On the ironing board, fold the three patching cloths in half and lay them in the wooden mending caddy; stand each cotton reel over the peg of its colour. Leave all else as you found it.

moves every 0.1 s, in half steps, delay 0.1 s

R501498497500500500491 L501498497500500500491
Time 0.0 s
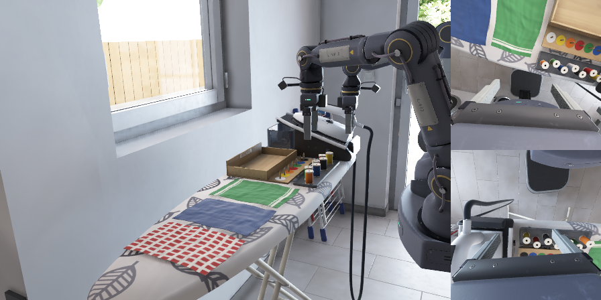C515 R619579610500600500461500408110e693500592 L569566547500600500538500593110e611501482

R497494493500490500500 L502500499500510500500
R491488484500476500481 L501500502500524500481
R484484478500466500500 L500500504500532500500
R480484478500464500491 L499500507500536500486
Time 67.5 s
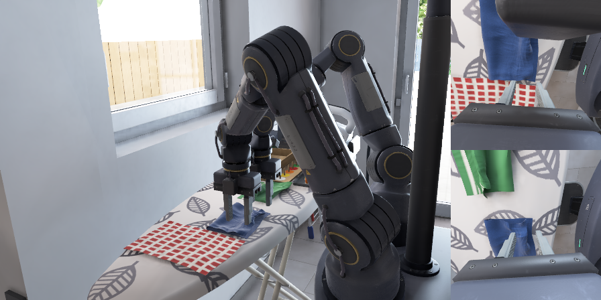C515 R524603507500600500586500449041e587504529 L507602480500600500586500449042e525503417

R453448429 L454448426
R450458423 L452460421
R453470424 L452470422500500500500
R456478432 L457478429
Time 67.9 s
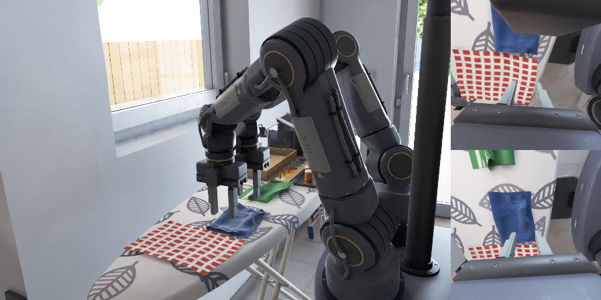C515 R514592493500600500586500449038e582504524 L498592465500600500586500449039e532501404

R463486442 L464486439500500500497
R473490457 L475490456
R483494470501500502500 L483494470
R495498487 L492496486
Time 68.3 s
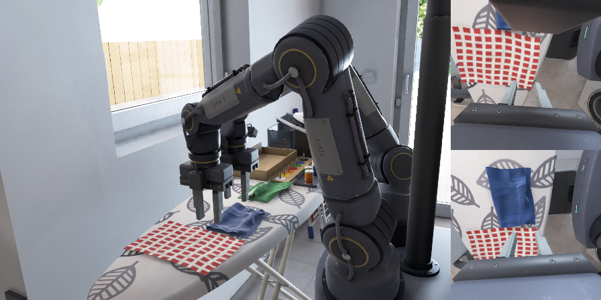C515 R507590482501600500586500449038e573507518 L491590453500600501586500449036e536500398

L498498496
R503498501
hold
hold
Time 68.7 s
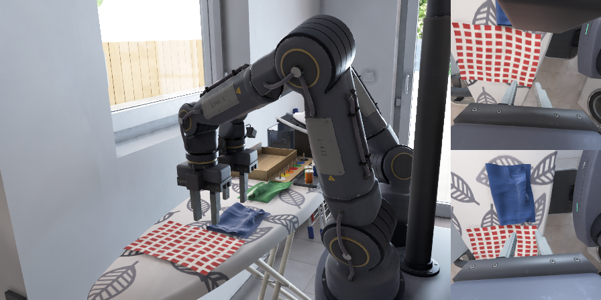C515 R506590481500600500586500449038e572507517 L490589452500600500586500449036e536500397

hold
hold
R503500501
R503500503
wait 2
L503498501
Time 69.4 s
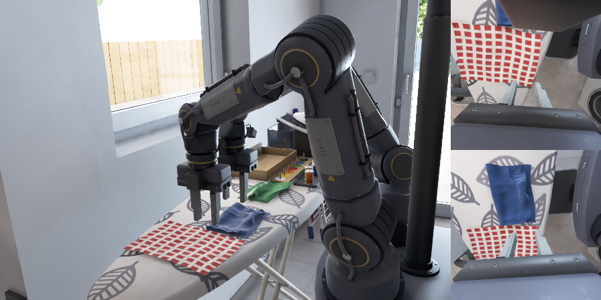C515 R506590481500600500586500449038e572507517 L490589452500600500586500449036e536500397

hold
R503500497 L502500499
R500510485 L498512490500502500500
R497524471500502500500 L493528477500504500500
R494540466 L490544472500506500500
R494552466500502500497 L489552474500506500500
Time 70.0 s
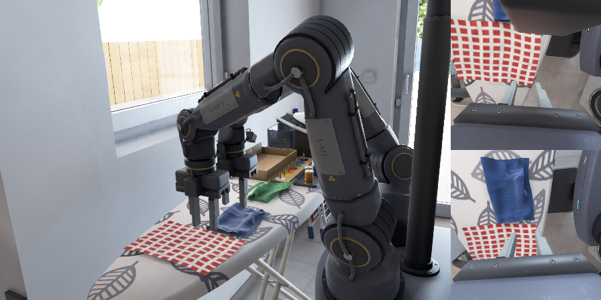C515 R506593477500600500586500448038e570508515 L488593450500600500585500447036e536500397

R497560471 L492558482498506501500
R498562479 L496560486
R500560489 L499558492501504502500
R502550495498502501500 L500548496
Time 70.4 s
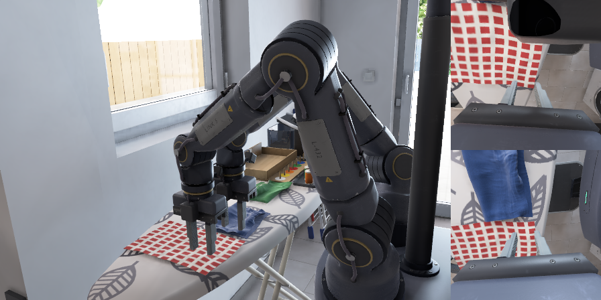C515 R504605472500600501585500448035e563511511 L487606446500600500583500444036e531501399

R503538497 L502536499500502500500
R502524499 L503524501
R503512501 L503512501
hold
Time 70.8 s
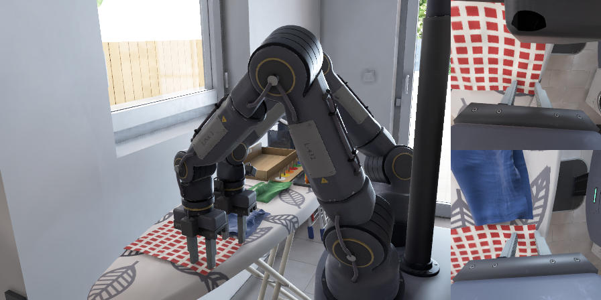C515 R504613471500600500585500447035e560514510 L486613446500600500582500443036e527503402

hold
hold
R502502499 L503500501
R502508499 L503506501
R503510501 L502510499
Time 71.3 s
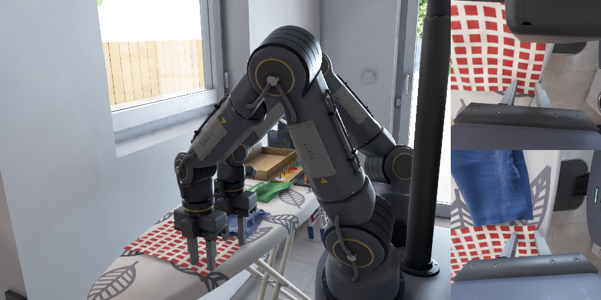C515 R505613471500600500585500447035e560514510 L486613446500600500582500443036e527503402

R503508501 L502508499
R503508501 L502508499
R503506501 L502506499
R503506501500500500495 L502504499500500500494
hold
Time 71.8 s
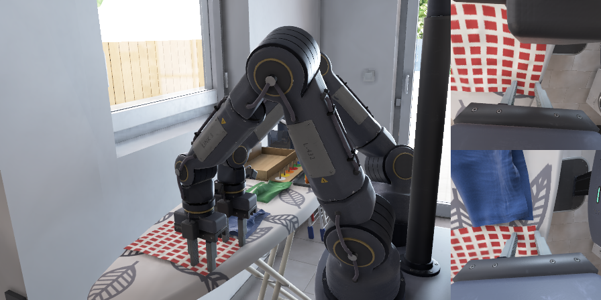C515 R504614471500600500585500447035e559514510 L486614446500600500582500443036e526503402

R503504501
hold
L504502498
hold
R503504501500500500495 L502502499500500500496
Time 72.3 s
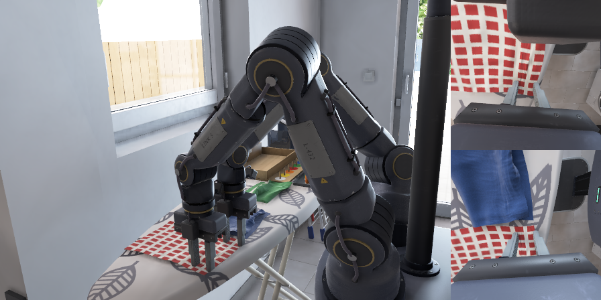C515 R504614471500600500585500447031e559515510 L486614446500600500582500443031e526503402

L502504499
hold
hold
R503504501500500500496 L502502499500500500495
hold
